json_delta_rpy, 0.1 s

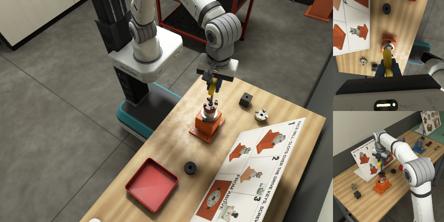R 556 -197 277, -1 0 -100, -97 -26 0, 17. Base. Camera 743 -632 864, -37 39 -84, 80 60 -8

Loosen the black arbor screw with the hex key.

{"arm": {"position": {"x": -0.9, "y": -0.5, "z": 0.1}, "rotation": {"roll": 0.0, "pitch": 0.0, "yaw": 12.3}, "grip": 0.00}}
